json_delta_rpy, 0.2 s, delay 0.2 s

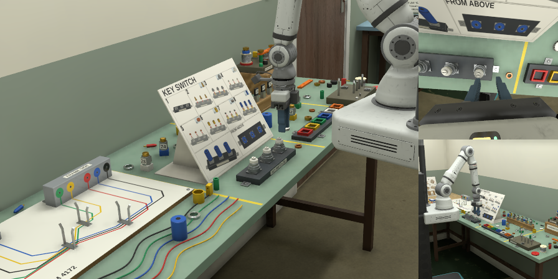R 393 98 96, 0 0 -100, 39 -92 0, 35. Base. Camera -633 1400 683, 68 -65 -35, -71 -71 -6

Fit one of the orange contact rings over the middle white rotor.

{"arm": {"position": {"x": 0.1, "y": -22.6, "z": -6.5}, "rotation": {"roll": 0.1, "pitch": -0.1, "yaw": 6.5}}}
